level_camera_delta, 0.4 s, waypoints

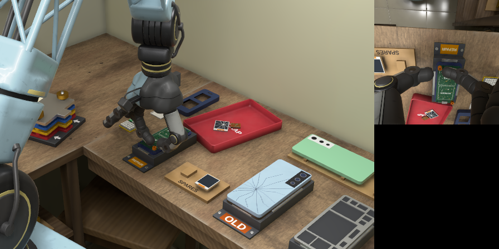R -51 755 1114, 0 100 0, -73 0 69, 14, tips 0 -18 157, 30 124 157, 0 20 167, -30 124 157. Camera 806, 1 53 85, 100 -2 0

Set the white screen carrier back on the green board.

R495499505502500502496t500500500i500499501m500496494r500500500
